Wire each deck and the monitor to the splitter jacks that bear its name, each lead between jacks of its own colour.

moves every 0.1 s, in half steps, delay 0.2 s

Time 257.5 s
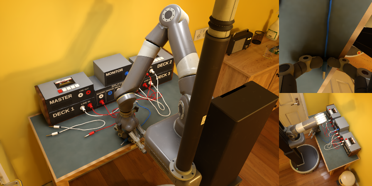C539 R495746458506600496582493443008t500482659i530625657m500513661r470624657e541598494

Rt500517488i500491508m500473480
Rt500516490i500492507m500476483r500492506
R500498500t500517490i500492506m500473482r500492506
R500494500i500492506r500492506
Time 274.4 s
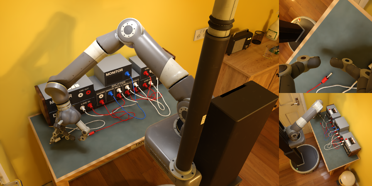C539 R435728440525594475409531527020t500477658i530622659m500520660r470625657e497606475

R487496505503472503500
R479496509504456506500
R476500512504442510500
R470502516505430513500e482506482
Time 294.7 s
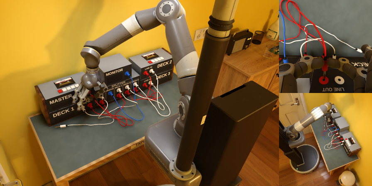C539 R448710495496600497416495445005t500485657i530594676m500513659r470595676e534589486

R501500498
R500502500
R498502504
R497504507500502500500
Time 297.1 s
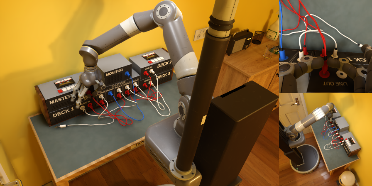C539 R445711501493600500419495442006t500484657i530594676m500513660r470595676e533591487

R502500501516496513500t500495500i500507497m500505500r500507497
R504500491510498508500i500518490m500505500r500516491
R509500484i500520489r500517491
R511500483i500518488m500501500r500516490
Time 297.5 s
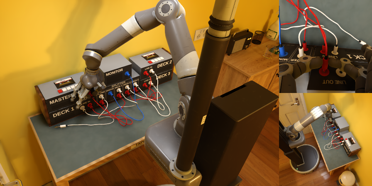C539 R444712501486599510421495439013t500481657i530595676m500517660r470596675e535587484

R511500483t500499501i500514489r500514490e510494497
R506498490i500510492r500511491
Ri500507494r500508493
R500500500r500505496
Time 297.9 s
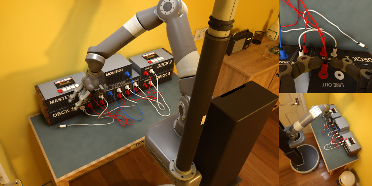C539 R447712497485598511421495439018t500478657i530619661m500520660r470618663e536584482

Ri500501499
Rt500505500i500501499m500496500
Rm500495500
R499500502t500505500m500495500
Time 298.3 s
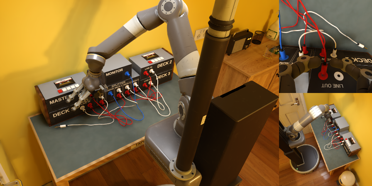C539 R447711497485598511421495439019t500478658i530624657m500520660r470625657e536584482

Rt500504500m500495500
R499500502t500504500m500495500
R497500501m500495500
R497502501t500504500m500495500
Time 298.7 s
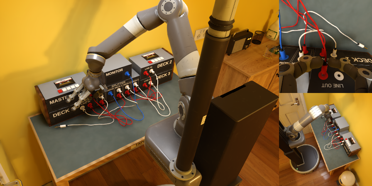C539 R447712498485598511421495439007t500483658i530624657m500514660r470625657e536584483

R499502502t500504500m500495500
R498500504t500504500m500499500
R496500509t500501499m500497499
R492500514t500503497i500496504m500494496r500498502
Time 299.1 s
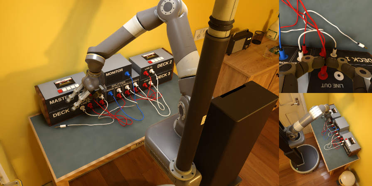C539 R446712498485598511421495439000t500487659i530624657m500509661r470625657e536585483

R488498519i500494505r500495504
R486498524i500493506r500494505
R482496527i500492506r500494505
R480494533i500492506m500494498r500493505
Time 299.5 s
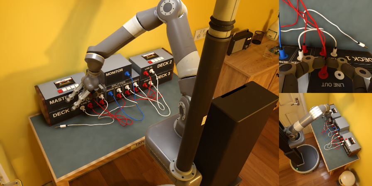C539 R446712499485598510421495439000t500487658i530622659m500509660r470623659e535586484

R485498526502498501500
Rt500504498i500493505m500493497r500494504
R492498514i500493504m500492497r500493505
R495498511t500505498i500493504m500492496r500492505
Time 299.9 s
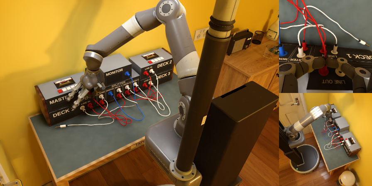C539 R444711501485598510421495439000t500487658i530612667m500509660r470614666e534587484

R497500507i500493504m500491496r500492505
R500500504t500506497i500492505m500490495r500493504
R500500504i500492504r500492504
hold
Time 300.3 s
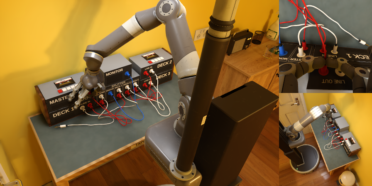C539 R444711501485598511421495439000t500487658i530605671m500509660r470606670e535586484

Ri500496502r500494503
Ri500497501r500495502
Rt500505497i500498501
R501500503t500502498i500506497m500495497r500505497
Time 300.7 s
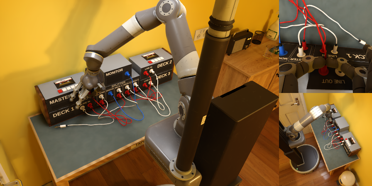C539 R444711501485598511421495439000t500487658i530597675m500509660r470598675e535586484

R502500501t500495500i500520489m500504499r500520489
R503500499t500490501i500522487m500511500r500522487
R503498497t500490501i500522484m500512500r500521486
R505488493t500493500i500513490r500513489
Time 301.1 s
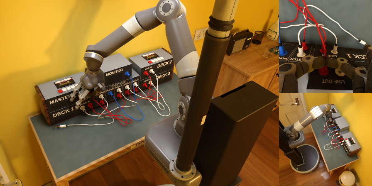C539 R444711501485598511421495439002t500486658i530607670m500510659r470607670e535586484

R506476490500502500500i500508493m500504500r500508493
R508466481499506497500
R504464469499514493500
R497480454496528488500
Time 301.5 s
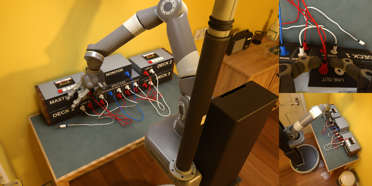C539 R446708499485598511420495440020t500477658i530624657m500521660r470623658e537583481

R490500440496538483500e446502478
R485518431494548478500
R484530429490554477500
R479534429487556479500
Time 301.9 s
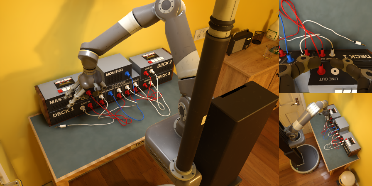C539 R445705488498599511408502460020t500477658i530625657m500521660r470624657e526582476

R480534432484558481500
R479534435482560482500
R474536442479558483500
R471534454480554485500e462560523
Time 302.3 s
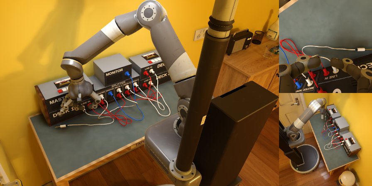C539 R441712472516599497401516503020t500477658i530625657m500521660r470624657e511591475

R472528469482548491500
R473520487485536494500
R477514499490524498500
R486508503496512500500
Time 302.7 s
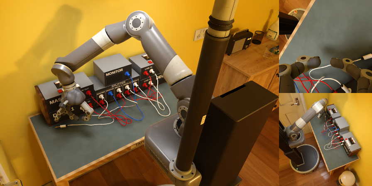C539 R435719463521595476412529537020t500477658i530625657m500521660r470624657e504603479

hold
hold
R500514500499502502500
R500532500
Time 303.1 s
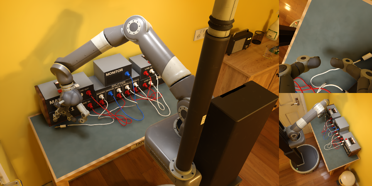C539 R432721463520594471415531543020t500477658i530625657m500521660r470624657e504605480

R501544498
R501548498
R500542500500502500500
R500530500
